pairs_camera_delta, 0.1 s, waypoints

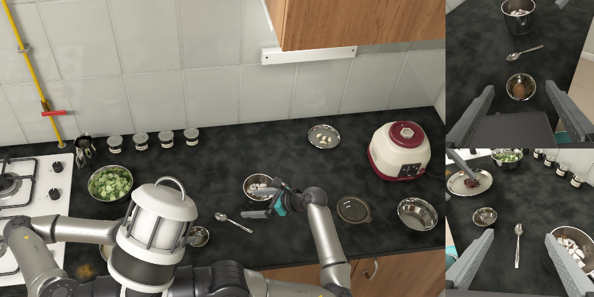R 89 168 1445, -70 13 70, 47 -66 59, 80. L -121 242 1424, 58 7 81, 63 59 -51, 80. Camera 1378, 0 -64 -77

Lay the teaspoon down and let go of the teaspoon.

done
